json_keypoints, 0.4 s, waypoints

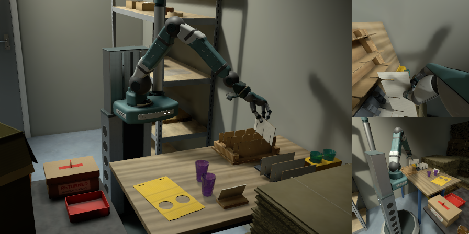R 566 366 203, 58 -11 -81, 29 95 7, 0, tips 15 39 124, 21 51 126, 4 53 124. Base. Camera 1627 -834 760, -78 53 -34, 55 84 4
{"arm": {"points": [496.8, 379.8, 300.3, 563.5, 356.6, 202.7, 569.3, 375.7, 204.2], "thumb": [15.1, 38.9, 123.8], "index": [20.8, 51.2, 125.8], "middle": [3.6, 52.9, 124.2]}, "base": [0.0, 0.0, 0.000]}

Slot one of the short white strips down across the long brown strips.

{"arm": {"points": [401.5, 471.7, 284.5, 466.3, 461.4, 183.5, 468.1, 481.3, 184.6], "thumb": [17.1, 53.2, 118.4], "index": [19.9, 40.6, 121.6], "middle": [4.0, 48.6, 122.3]}}
